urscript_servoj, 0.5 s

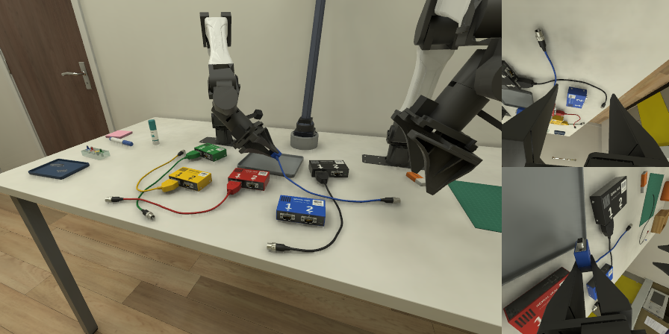R joints 30 -2 133 19 52 34, 257 -43 869, 3 73 -68, -13 68 73, 15. L joints -2 14 89 75 66 -84, 401 280 921, 5 -41 -91, 99 12 0, 75. Camera 868 135 1138, -83 -34 -44, -36 93 -2
servoj([0.5220, -0.0408, 2.3260, 0.3300, 0.9021, 0.5912]) # right
rq_move(204) # right
servoj([-0.0309, 0.2390, 1.5460, 1.3156, 1.1474, -1.4683]) # left
rq_move(1) # left

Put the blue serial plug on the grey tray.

servoj([0.4926, -0.1989, 2.5554, 0.3447, 0.9094, 0.5279]) # right
rq_move(238) # right
servoj([-0.0309, 0.2390, 1.5458, 1.3156, 1.1473, -1.4695]) # left
